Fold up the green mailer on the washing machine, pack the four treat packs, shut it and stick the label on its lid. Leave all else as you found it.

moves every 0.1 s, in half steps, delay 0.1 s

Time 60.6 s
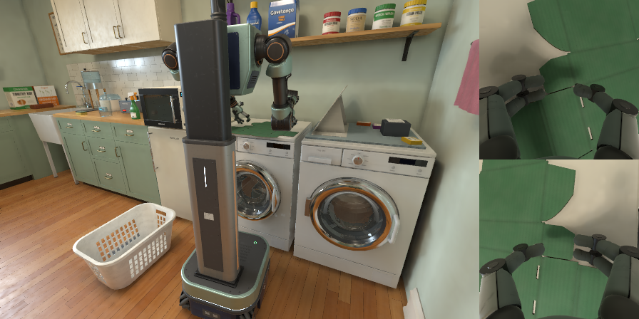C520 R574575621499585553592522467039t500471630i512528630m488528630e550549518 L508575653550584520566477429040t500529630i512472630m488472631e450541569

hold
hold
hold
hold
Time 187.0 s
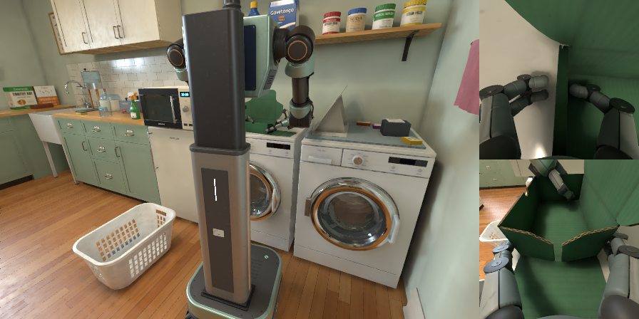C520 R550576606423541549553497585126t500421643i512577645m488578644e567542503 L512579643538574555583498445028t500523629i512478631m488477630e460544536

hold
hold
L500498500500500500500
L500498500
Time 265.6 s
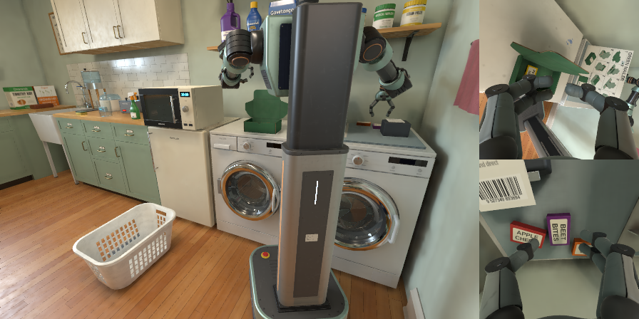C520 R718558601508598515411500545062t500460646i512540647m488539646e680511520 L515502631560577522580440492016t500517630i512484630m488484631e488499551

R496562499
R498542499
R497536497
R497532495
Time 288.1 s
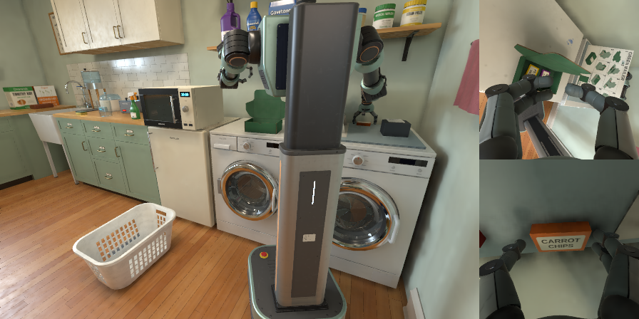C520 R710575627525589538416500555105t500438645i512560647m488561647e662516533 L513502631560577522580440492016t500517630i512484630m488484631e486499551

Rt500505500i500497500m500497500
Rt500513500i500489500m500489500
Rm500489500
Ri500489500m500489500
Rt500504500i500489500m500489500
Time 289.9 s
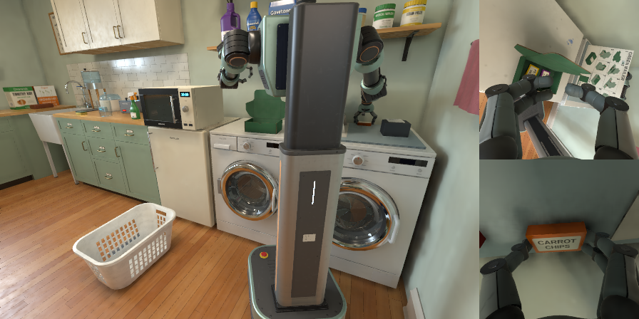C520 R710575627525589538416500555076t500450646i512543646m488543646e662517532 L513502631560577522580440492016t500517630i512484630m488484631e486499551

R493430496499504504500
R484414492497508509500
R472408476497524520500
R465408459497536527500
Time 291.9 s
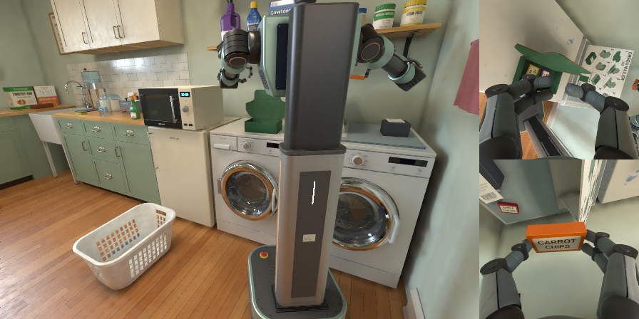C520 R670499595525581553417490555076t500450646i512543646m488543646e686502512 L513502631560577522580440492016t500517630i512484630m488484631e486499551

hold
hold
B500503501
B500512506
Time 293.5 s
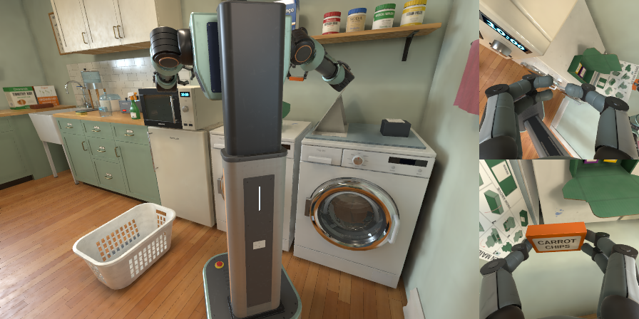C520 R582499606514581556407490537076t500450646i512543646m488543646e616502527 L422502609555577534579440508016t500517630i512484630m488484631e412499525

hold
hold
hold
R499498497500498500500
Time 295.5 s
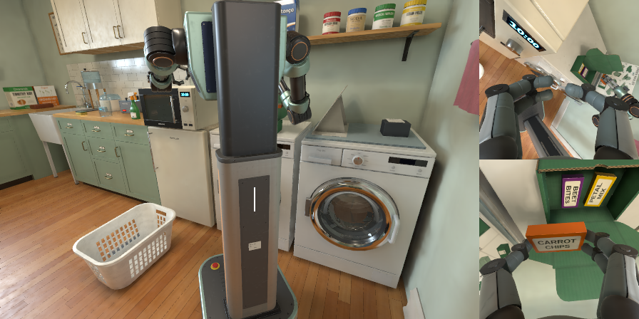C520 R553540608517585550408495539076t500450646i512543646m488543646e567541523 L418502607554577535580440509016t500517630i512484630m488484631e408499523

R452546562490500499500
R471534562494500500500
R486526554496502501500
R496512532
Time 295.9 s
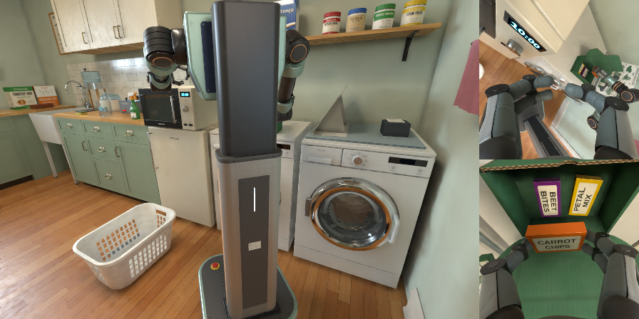C520 R542551621519589542409500541076t500450646i512543646m488543646e549539529 L417502607554577535580440509016t500517630i512484630m488484631e408499523

hold
hold
hold
hold
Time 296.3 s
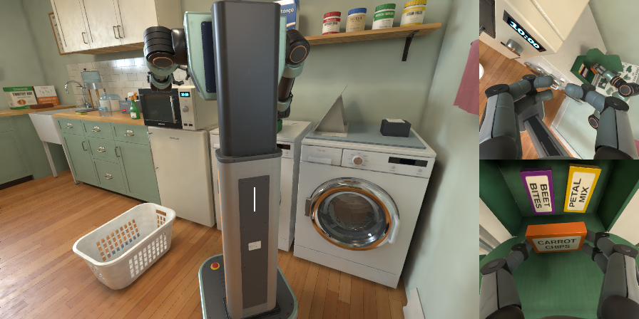C520 R541553625519589541409500541076t500450646i512543646m488543646e548537532 L418502607554577535580440509016t500517630i512484630m488484631e408499523

hold
R502500501
R502502501
hold
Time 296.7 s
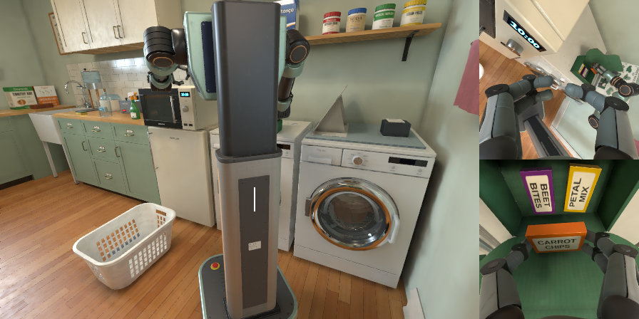C520 R541553626519589541409500541076t500450646i512543646m488543646e548537532 L417502607554577535580440509016t500517630i512484630m488484631e408499523

hold
hold
R498524499
R497552501
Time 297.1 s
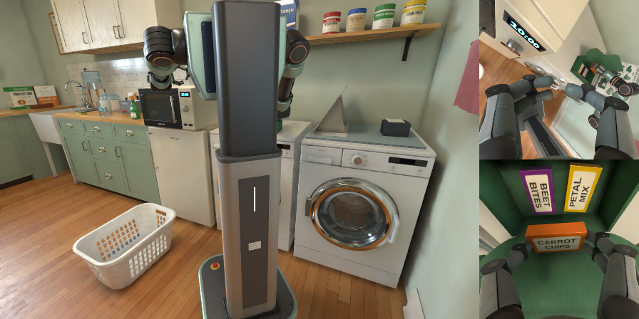C520 R541554626519589542409500541076t500450646i512543646m488543646e548537532 L418502607554577535580440509016t500517630i512484630m488484631e408499523

R497564501
R498560499
R499544497
R501528498
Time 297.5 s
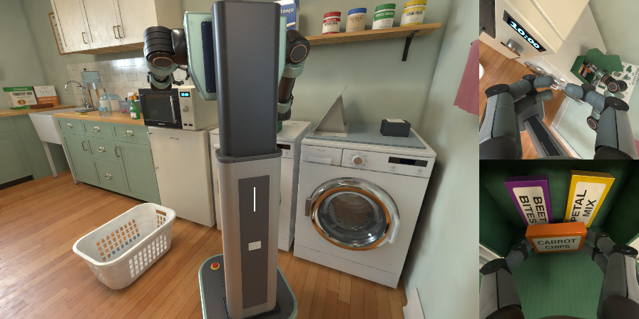C520 R541568626519589541409500541076t500450646i512543646m488543646e548539529 L418502607554577535580440509016t500517630i512484630m488484631e408499523

R501520498
R501518498t500509500i500492500m500493500
R501510498t500503500i500497500m500498500
R501502498t500499500i500501500m500501500
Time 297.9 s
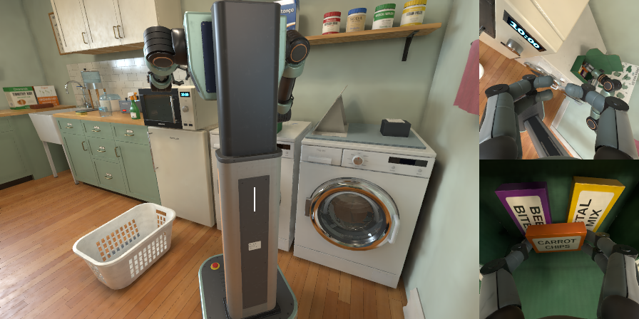C520 R541572627519589541409500541076t500450646i512543646m488543646e548540527 L418502607554577535580440509016t500517630i512484630m488484631e408499523

Rt500498500i500502500m500502500
Rt500497500i500504500m500503500
Rt500496500i500504500m500504500
Rt500492500i500510500m500511500
Rt500496500m500509500
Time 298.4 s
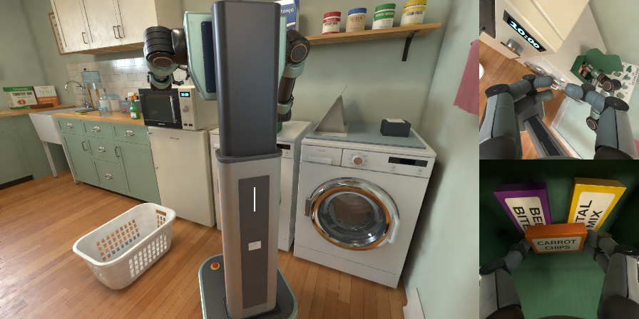C520 R541573627519589541409500541085t500445646i512548646m488547646e548540527 L418502607554577535580440509016t500517630i512484630m488484631e408499523

Rt500499500i500507500
hold
Ri500501500
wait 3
R497472491
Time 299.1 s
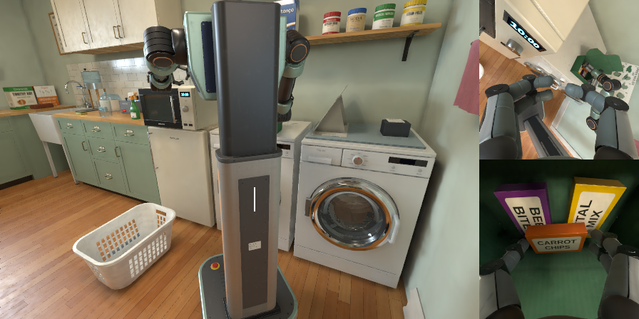C520 R541573627519589541409500541095t500443646i512555647m488555646e548540527 L418502607554577535580440509016t500517630i512484630m488484631e408499523

R495444484t500496500i500504500m500504500
R503424473t500495500i500505500m500506500
R514412465502500501500
R535406457506500502500
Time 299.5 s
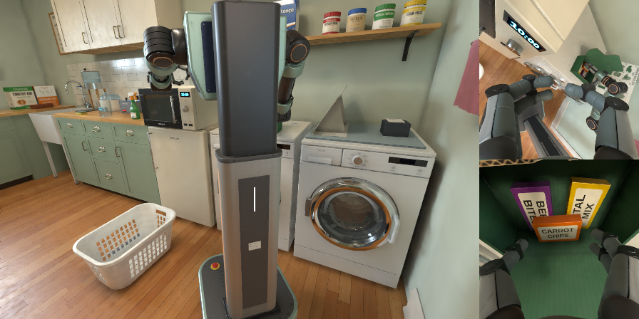C520 R540563624519589542409500541100t500440646i512558647m488558646e548540527 L417502607554577535580440509016t500517630i512484630m488484631e408499523

R554408453508500503500
R564414452509500503500i500501500
R572414454513500504500
R575416464513500504500
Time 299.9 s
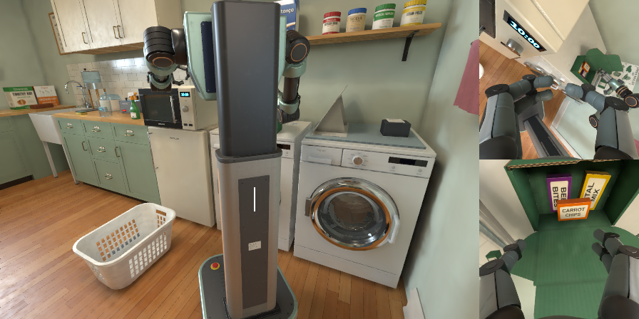C520 R550543614517586547409496541105t500438646i512560647m488561646e561540526 L417502607554577535580440509016t500517630i512484630m488484631e408499523

R579416478509498503500
R580412493504500501500 L499498497
R581416504
R579418509502502501500
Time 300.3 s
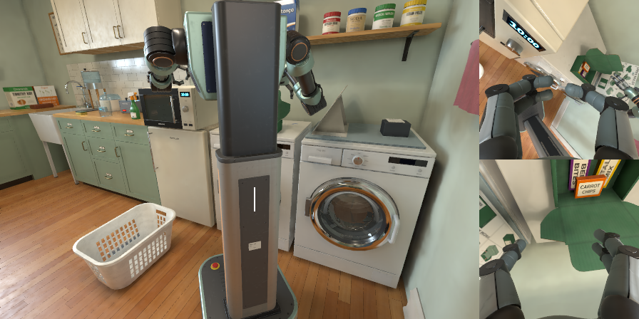C520 R567525609515583554409491540105t500438646i512561647m488561646e592527527 L418502607554577535580440509016t500517630i512484630m488484631e408499523

R575422510504502501500
R565432507504500501500
R549448504504500501500
R527472503
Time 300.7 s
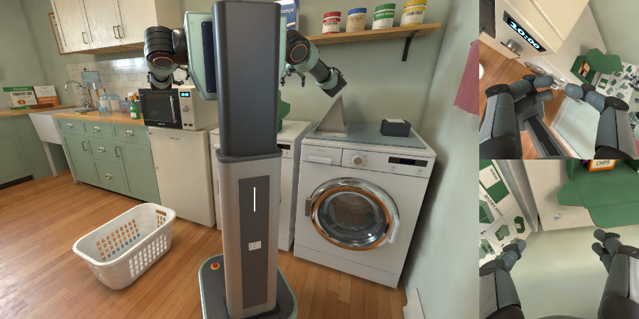C520 R583508612515582555409489541105t500438646i512561647m488561646e611506526 L418502607554577535580440509016t500517630i512484630m488484631e408499523

hold
R499498497
hold
hold
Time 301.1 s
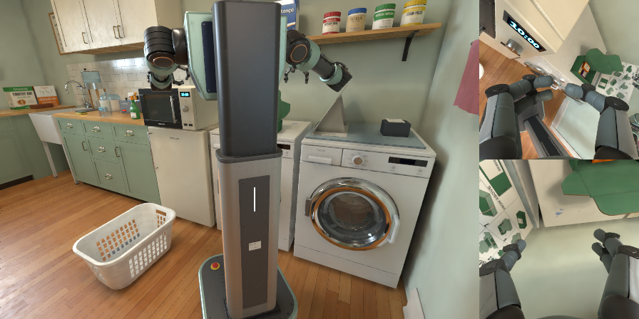C520 R587505613515582555409489541105t500438646i512561647m488561646e614502525 L418502607554577535580440509016t500517630i512484630m488484631e408499523

B499494498
B498484494
R505500497 B496472489
B494462485
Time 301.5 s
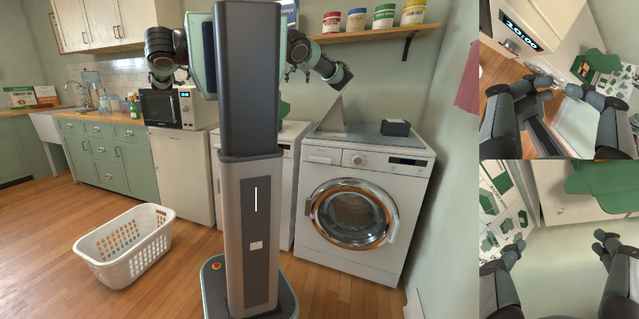C520 R589504612516582556410489541105t500438646i512561647m488561646e618502525 L420502607555577534579440508016t500517630i512484630m488484631e412499524

B492453482
B491445479
B491441476
B490437474
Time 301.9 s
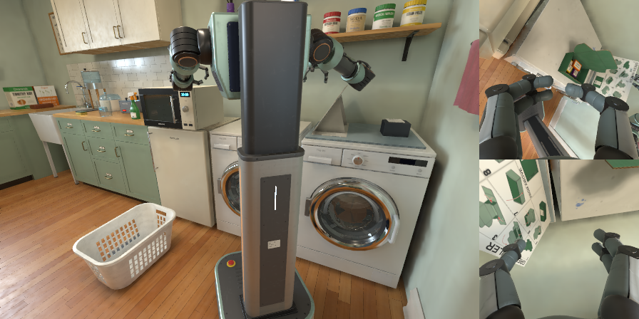C520 R619505609518582554412489546105t500438646i512561647m488561646e641502520 L450502614556577531580440504016t500517630i512484630m488484631e436499530

B489436474
B489435474
B490439476
B491443477
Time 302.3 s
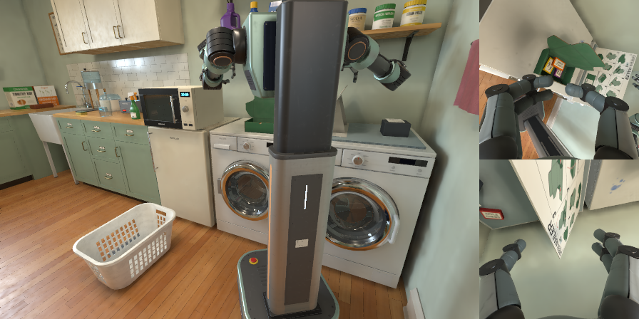C520 R660505602522582553416489553105t500438646i512561647m488561646e674502511 L491502620558577527580440498016t500517630i512484630m488484631e470499537

B492451480
B493458483
B495468487
B497479491
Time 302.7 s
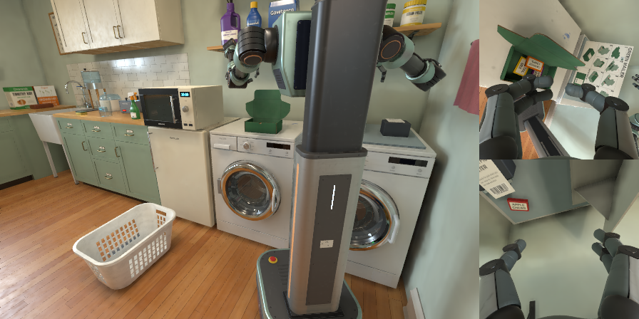C520 R692505594525582551419488558105t500438646i512561647m488561646e700502503 L526502622559577523580441493016t500517630i512484630m488484631e498499541

B499490496
hold
hold
hold
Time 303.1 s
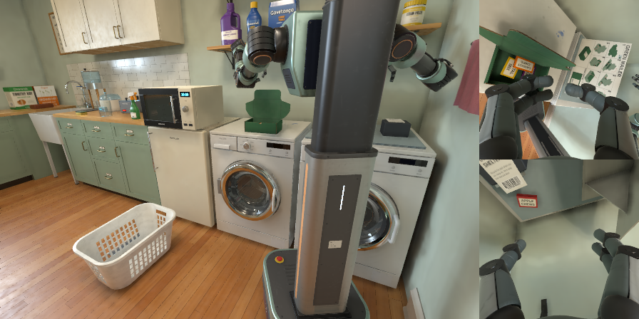C520 R700505591526582551420489559105t500438646i512561647m488561646e707502500 L534502622560577522580440491016t500517630i512484630m488484631e506499542

hold
hold
hold
hold
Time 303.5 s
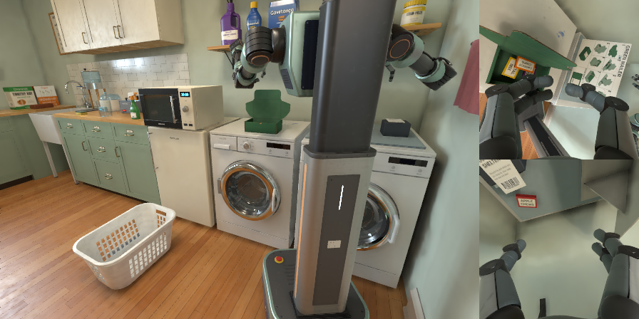C520 R700505591527582551420489559105t500438646i512561647m488561646e707502500 L533502622560577522580440491016t500517630i512484630m488484631e506499542

hold
hold
R515528499490502505500
R537562502477506511500
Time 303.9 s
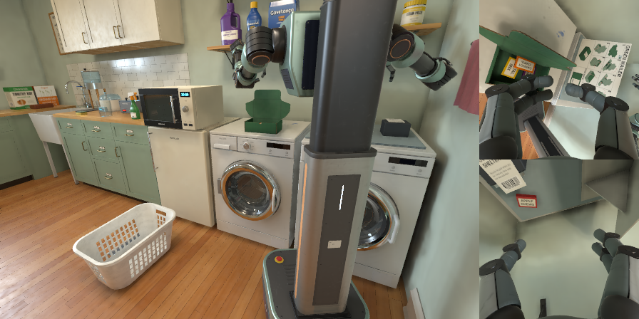C520 R700505591527582551420489559105t500438646i512561647m488561646e707502500 L533502622560577522580440492016t500517630i512484630m488484631e506499542

R555582506472510514500
R563590506470512513500
R571590507473514510500
R578586507478516508500
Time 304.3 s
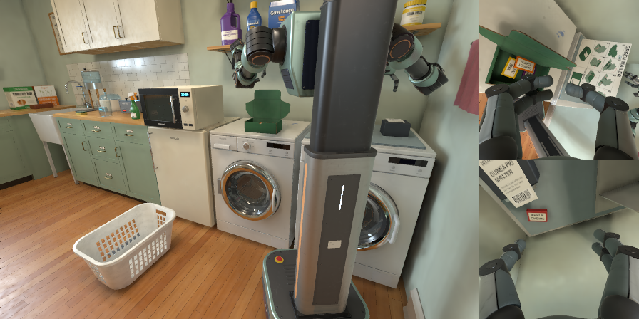C520 R711522593521592532425493566105t500438646i512561647m488561646e702508505 L533502622560577522580440492016t500517630i512484630m488484631e506499542

R582578508484518503500
R581578510489516503500
R573580514493512502500
R563580515495508503500
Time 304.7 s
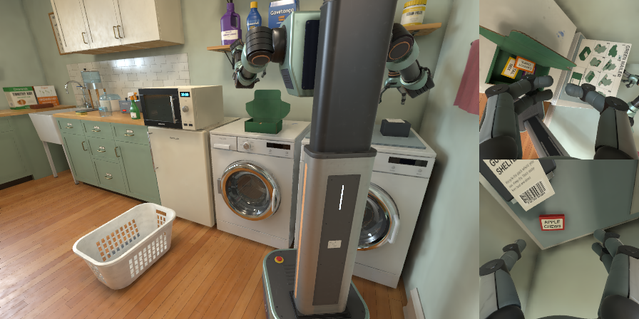C520 R728541595518597517434499575105t500438646i512561647m488561646e696510512 L533502622560577522580440492016t500517630i512484630m488484631e506499542

R544570513497504501500
R527554509499502502500
R511528504
hold
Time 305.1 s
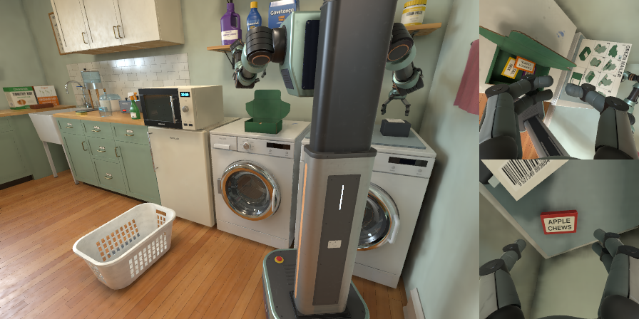C520 R738557598515598513437500578105t500438646i512561647m488561646e692508520 L533502622560577522580440492016t500517630i512484630m488484631e506499542

R499496497
hold
R499502497
R499532497500498500500
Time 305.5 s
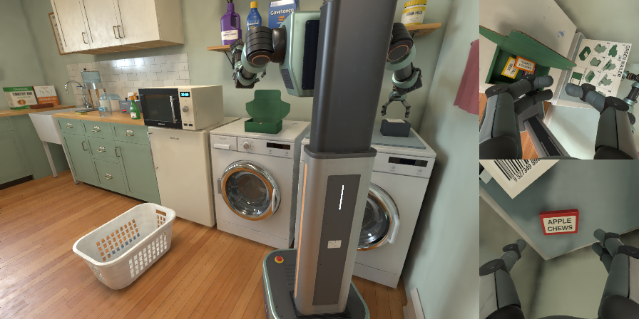C520 R739558598516598513437500578105t500438646i512561647m488561646e691508520 L533502622560577522580440492016t500517630i512484630m488484631e506499542

R499560497500494500500
R498558499
R499542497
R497536497
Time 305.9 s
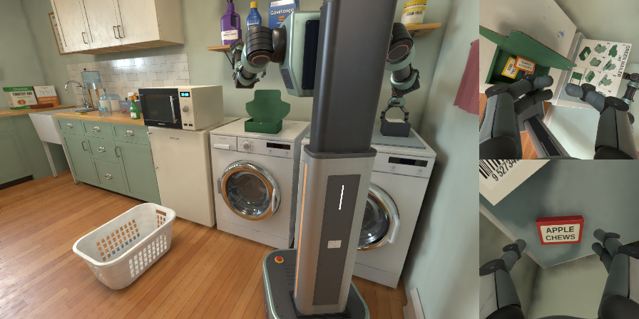C520 R739569598515598513435500576105t500438646i512561647m488561646e690510521 L533502622560577522580440492016t500517630i512484630m488484631e506499542

R497530497501500498500
R497518497
hold
hold
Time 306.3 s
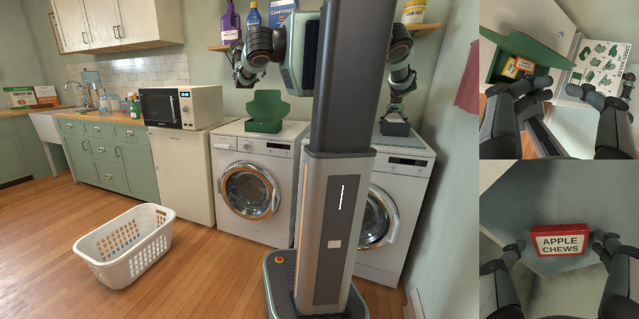C520 R739576598516598513435500576105t500438646i512561647m488561646e688510523 L533502622560577522580440492016t500517630i512484630m488484631e506499542

Rt500505500i500496500m500495500
Rt500512500i500488500m500487500
hold
Rt500508500i500488500m500487500
Rt500505500i500488500m500487500
